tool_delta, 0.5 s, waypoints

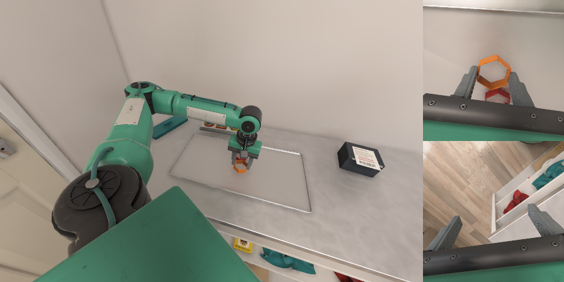R 577 282 -162, 0 100 0, -67 0 74, 110. L 118 477 412, -1 100 0, -91 0 42, 51. Base. Head 48 41. Camera 547, 0 65 76, 100 0 0

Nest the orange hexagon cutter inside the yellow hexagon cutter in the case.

R500501500500500500500 L321572494500500522497 B500500500 E500500
